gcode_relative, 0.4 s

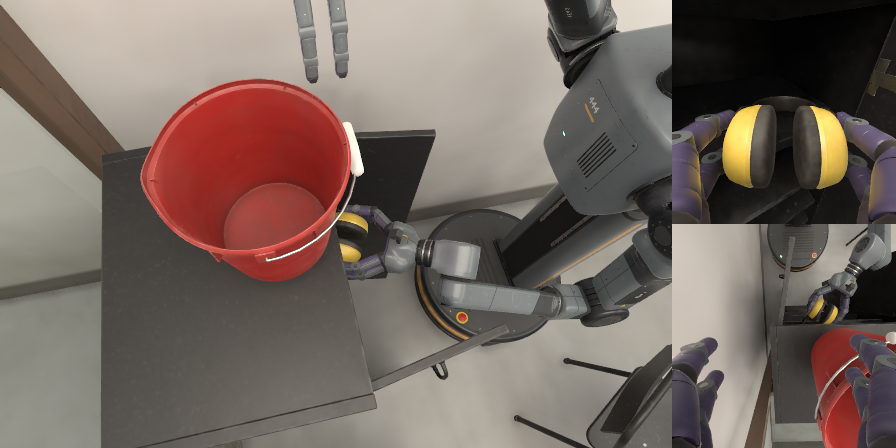R 662 -149 1533, 0 0 -100, 0 100 0, 151, tips 22 -87 176, 22 87 176, -22 87 176, -22 -87 176. L 655 33 1081, 84 -47 -27, -48 -87 0, 112, tips 23 67 177, 22 -64 177, -22 -67 177, -22 69 176. Camera 736 382 2012, -7 -39 -92, -98 21 -1

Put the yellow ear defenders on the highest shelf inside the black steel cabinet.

T2 G91 G1 X93.3 Y7.4 Z-5.7 A0.0 B0.3 C3.5 S96.8
